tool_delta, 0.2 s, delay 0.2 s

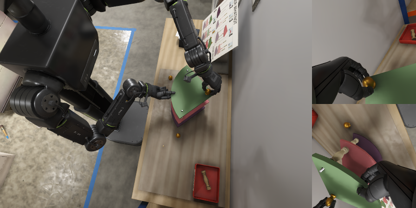R 23 706 304, 100 -3 8, 2 100 8, 7, tips 13 31 103, 20 50 105, 5 51 105, -9 36 47, -18 35 43. L 182 677 300, 0 100 0, -86 0 51, 19, tips 14 -22 105, 20 -55 105, 5 -52 105, -9 -35 48, -18 -34 43. Base. Camera 941, -8 94 34, 100 8 0

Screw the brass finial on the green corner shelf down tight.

R500500499500500500493t501504499i500497499m500498499r500499500l500500500 L499500500500500500485t499495498i500503499m500503499r500500500l500499500 B500500500
